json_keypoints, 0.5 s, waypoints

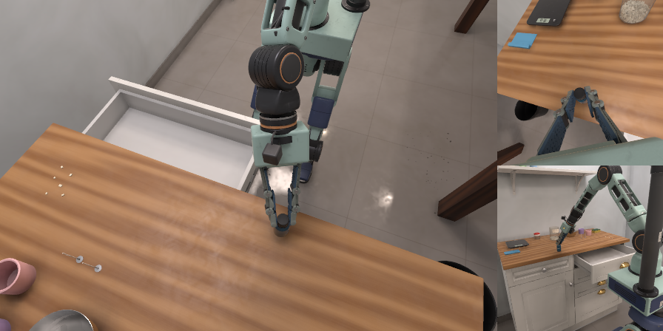R 679 149 977, 51 27 -82, 46 -89 0, 24. Camera 876 181 1514, -45 -22 -87, -38 92 -4
{"arm": {"points": [618.2, 116.9, 1075.1, 669.0, 168.5, 976.9, 689.3, 129.5, 976.8]}}

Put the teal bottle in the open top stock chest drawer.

{"arm": {"points": [603.7, 94.5, 1121.0, 661.1, 132.5, 1022.3, 669.5, 114.4, 1022.2]}}
